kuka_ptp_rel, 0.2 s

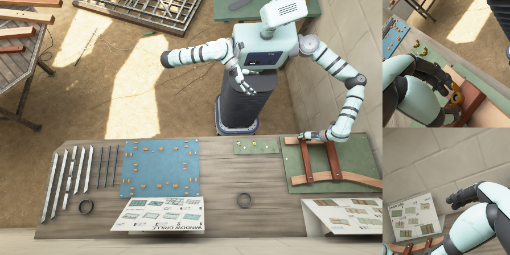R joints 74 90 -16 138 -114 66 -70, 375 -116 1337, 23 91 -35, 97 -25 -1, 81, tips 13 -10 103, 18 89 104, 3 90 105. L joints 70 63 -68 78 148 -85 -56, 509 240 935, -1 1 -100, 18 98 1, 21, tips 9 -23 103, 21 -56 104, 5 -58 105. Torso joints 264. Base. Camera 879 -360 2136, -36 -4 -93, 1 100 -5

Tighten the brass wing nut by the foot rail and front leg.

R: PTP_REL {A1 -0.22, A2 0.06, A3 0.07, A4 -0.07, A5 0.08, A6 -0.16, A7 -0.08}
L: PTP_REL {A1 1.25, A2 2.02, A3 0.13, A4 3.42, A5 -1.38, A6 2.77, A7 5.14}
L: GRIP(21.7)
L: SET_thumb({thumb_x -1.1, thumb_y 1.0, thumb_z -0.3})
L: SET_index({index_x -0.5, index_y -1.3, index_z -0.6})
